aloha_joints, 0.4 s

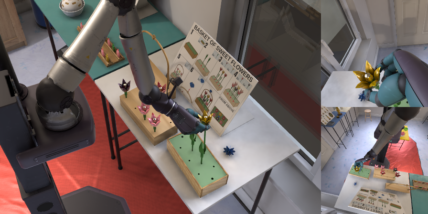R joints -23 57 -27 123 40 -40 81, 536 -128 1037, 76 0 -65, 1 -100 0, 15, tips 16 25 124, 16 67 125, 7 44 70, -10 41 62, -21 40 56. Torso joints 876. Base. Camera 10 -904 2284, 26 57 -78, 91 -41 0
[-0.402, 0.992, -0.478, 2.150, 0.705, -0.705, 1.413, 0.16, 0.016, 0.025, 0.124, 0.016, 0.067, 0.125, 0.007, 0.044, 0.070, -0.010, 0.041, 0.062, -0.021, 0.040, 0.056, 0.876, 0.000, 0.000, 0.000]

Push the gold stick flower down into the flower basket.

[-0.413, 0.950, -0.495, 2.165, 0.708, -0.683, 1.388, 0.13, 0.015, 0.026, 0.124, 0.016, 0.065, 0.125, 0.007, 0.044, 0.070, -0.010, 0.041, 0.062, -0.021, 0.040, 0.056, 0.876, 0.000, 0.000, 0.000]
